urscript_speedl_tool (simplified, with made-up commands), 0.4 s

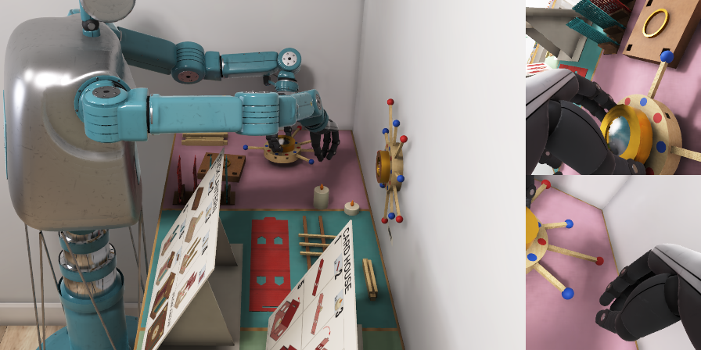R 173 990 1708, 2 100 0, 64 -1 77, 6, tips 15 38 123, 21 58 125, 4 59 125. L 67 1004 1808, 22 97 -11, 45 0 89, 62, tips 15 -7 124, 22 -85 125, 3 -84 125. Base. Camera 1067, 1 52 85, 100 -1 0

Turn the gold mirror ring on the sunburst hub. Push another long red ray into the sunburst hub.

right: speedl(in_tool([-0.081, -0.197, -0.053, 0.01, -0.06, -0.43]), a=5)
right: rq_move(222)
right: set_thumb([0.000, 0.000, 0.000])
right: set_index([0.000, 0.000, 0.000])
right: set_middle([0.000, 0.000, 0.000])
left: speedl(in_tool([-0.002, -0.001, -0.009, -0.17, -0.02, -0.66]), a=5)
left: rq_move(128)
left: set_thumb([0.000, 0.000, 0.000])
left: set_index([0.000, 0.000, 0.000])
left: set_middle([0.000, 0.000, 0.000])
set_base([0.000, 0.000, 0.000])
